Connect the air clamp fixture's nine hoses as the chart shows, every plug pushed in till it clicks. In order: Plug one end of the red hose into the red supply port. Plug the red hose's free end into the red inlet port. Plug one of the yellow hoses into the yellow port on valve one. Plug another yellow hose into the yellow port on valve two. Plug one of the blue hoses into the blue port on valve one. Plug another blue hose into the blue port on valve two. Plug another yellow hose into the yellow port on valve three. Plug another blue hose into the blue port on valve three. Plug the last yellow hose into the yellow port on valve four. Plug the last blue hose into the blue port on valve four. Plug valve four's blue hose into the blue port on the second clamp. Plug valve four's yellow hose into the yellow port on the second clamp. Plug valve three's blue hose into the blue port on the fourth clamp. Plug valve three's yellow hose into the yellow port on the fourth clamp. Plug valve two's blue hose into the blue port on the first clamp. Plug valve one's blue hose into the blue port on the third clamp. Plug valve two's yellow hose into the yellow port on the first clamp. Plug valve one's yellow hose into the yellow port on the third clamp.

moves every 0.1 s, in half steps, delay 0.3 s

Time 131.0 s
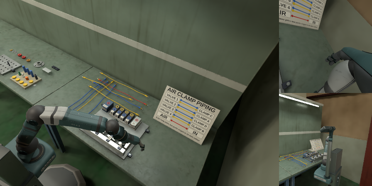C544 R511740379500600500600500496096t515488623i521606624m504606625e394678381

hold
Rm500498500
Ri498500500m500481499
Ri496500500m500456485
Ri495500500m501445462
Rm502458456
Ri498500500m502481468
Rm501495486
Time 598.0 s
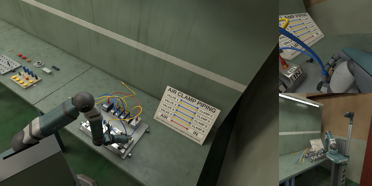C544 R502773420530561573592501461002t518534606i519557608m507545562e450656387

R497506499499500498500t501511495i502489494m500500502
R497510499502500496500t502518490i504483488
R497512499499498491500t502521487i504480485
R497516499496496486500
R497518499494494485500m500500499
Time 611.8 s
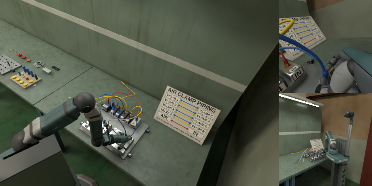C544 R501773420532561572593494464010t517529607i517564608m506544574e450657387

Rt500503499i500500499
Rt500504500
Rt501501499i501496498
Rt501503498i501492497m500500497
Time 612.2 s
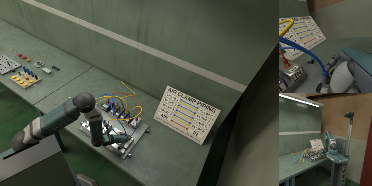C544 R501773420532561572593494464004t517532607i518558609m506544574e450657387

Rt501505497i502490496
Rm500500497
Rt501507497i502491496m500500497
Rm500500497
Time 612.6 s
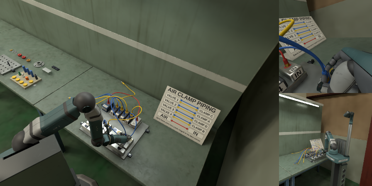C544 R501773420532561572593494464002t518533607i518558608m506544573e450657387

Rm500500497
Rm500500497
Rt500505497i500493496
Rt500502499i500498499m500500501
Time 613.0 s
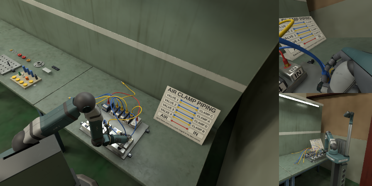C544 R501773420532561572593494464001t518534606i520556609m506544569e451657387

Rt500499500i500501500
Rt500496501i500503500
Rt500494501i500505499
Rt499490500i499512499m500500503
Rt500495500i499509499m500500504
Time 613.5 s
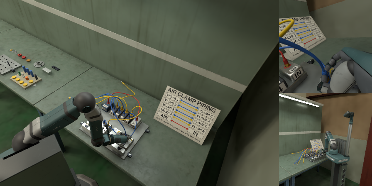C544 R501773420532561572593494464002t518534606i519558609m506544568e450657387

Rt500499499i499505499m500500505
Ri499500500
Ri499499500
Rm500500501
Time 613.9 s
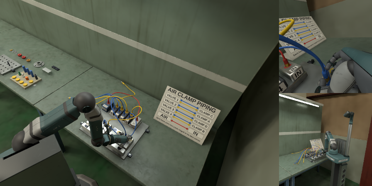C544 R501773420532561572593494464014t517526607i519566608m506544570e450657387

hold
hold
R501498497
R500496496499502503500
R500498496
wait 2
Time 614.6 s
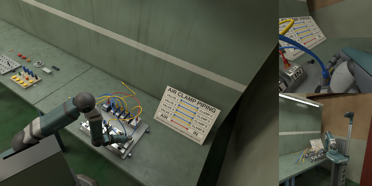C544 R501773420532561572593494464014t517527606i517568608m506544574e450657387

hold
Rt500504500i500495500
hold
Rt500504500i500495500
Ri501495500
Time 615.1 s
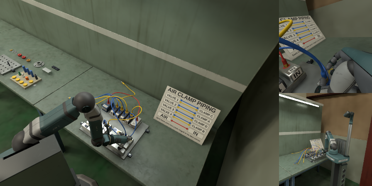C544 R501773419531562572593495464014t517527606i517568608m506544574e450656387

Rt500502500i501495500
Rt500498500i501495500
Rt500496500i500495500
Ri500495500
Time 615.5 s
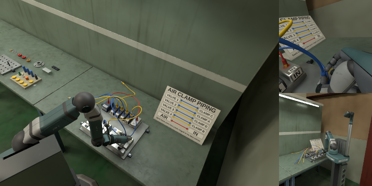C544 R501773419531562572593495464006t517531606i518561608m506544574e450656387

Rt500498500i500497500
Rt500503499i500498498
Rt501506499i501497497m500500497
Rt501508498i502494496
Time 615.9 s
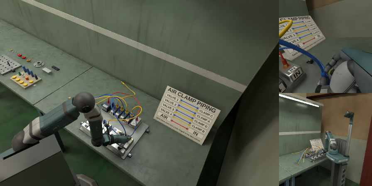C544 R501773419531562572593495463007t517528606i518556609m506544574e450656387

Ri501494497m500500497
Rt500506497i501492496m500500497
Rm500500497
Rm500500497
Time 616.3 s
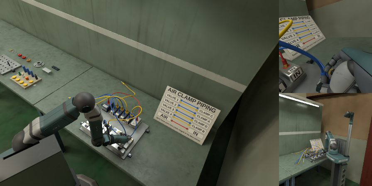C544 R501773419531562572593495464002t518532606i519556608m506544571e450656387

Rt500505497m500500497
hold
Rm500500497
Rt500503499i501495498m500500499
Rt500500499i500499500m500500501
Rt500497500i500502500
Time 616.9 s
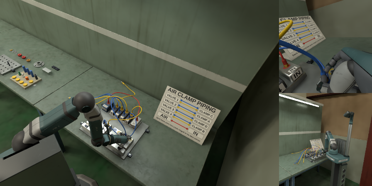C544 R501772419531562572593495464002t518533606i518556608m507544566e450656387

Rt500495501i499505499
Rt499491501i498512499m500500502
Rt500494501m500500502
Rt499498499i499506500m500500506
Rt500501499i500501500
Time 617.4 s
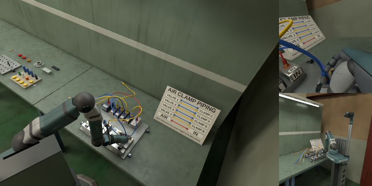C544 R501773419531562572593495464007t518530607i518560608m507544567e450656387

Rm500500504
Rm500500502
hold
hold
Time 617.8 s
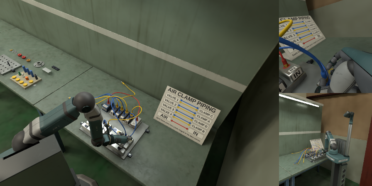C544 R501773419531562572593495464015t517526606i517568608m507544573e450656387

R501498502502500499500
R500498504
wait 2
R500500500499500498500
hold
R500500500500500500500
